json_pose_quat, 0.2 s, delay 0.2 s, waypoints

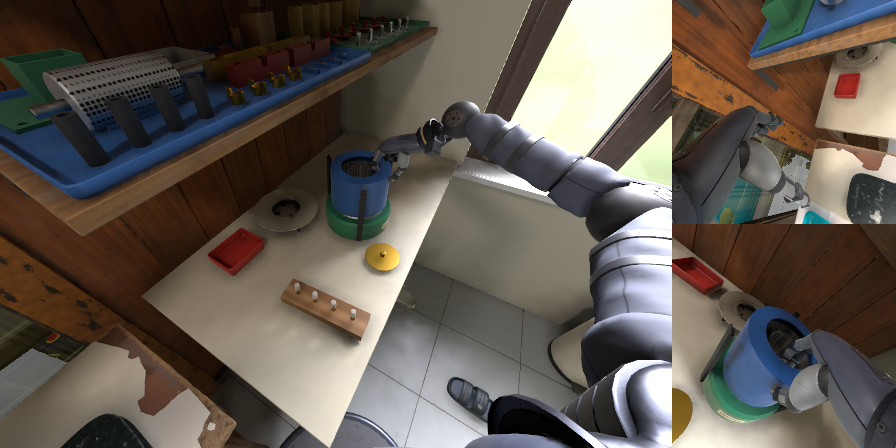R 650 -283 203, 12 12 -99, 69 71 17, 24, tips 15 28 124, 23 68 125, 6 67 125, -10 41 57, -22 42 52. L 301 399 432, 0 0 -100, -100 0 0, 96, tips 15 12 123, 21 -106 124, 4 -106 125, -13 -107 122, -28 -104 102. Base. Head -13 46. Camera 130 -19 592, 68 -16 -72, -23 -97 0
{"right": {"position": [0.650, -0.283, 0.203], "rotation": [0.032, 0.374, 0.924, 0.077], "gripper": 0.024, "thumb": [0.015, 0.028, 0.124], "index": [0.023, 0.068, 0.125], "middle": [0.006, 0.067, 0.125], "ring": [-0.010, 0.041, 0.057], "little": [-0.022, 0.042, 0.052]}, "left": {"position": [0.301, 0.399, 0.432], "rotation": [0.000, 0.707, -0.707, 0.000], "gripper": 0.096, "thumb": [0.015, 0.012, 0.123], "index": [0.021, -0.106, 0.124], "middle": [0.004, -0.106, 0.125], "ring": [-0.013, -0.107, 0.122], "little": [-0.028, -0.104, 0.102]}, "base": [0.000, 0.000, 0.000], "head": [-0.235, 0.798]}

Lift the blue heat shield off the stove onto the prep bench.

{"right": {"position": [0.649, -0.283, 0.268], "rotation": [0.030, 0.374, 0.924, 0.078], "gripper": 0.009, "thumb": [0.016, 0.040, 0.121], "index": [0.023, 0.062, 0.124], "middle": [0.006, 0.063, 0.123], "ring": [-0.010, 0.043, 0.056], "little": [-0.022, 0.042, 0.051]}, "left": {"position": [0.300, 0.399, 0.432]}, "base": [0.000, 0.000, 0.001], "head": [-0.233, 0.798]}
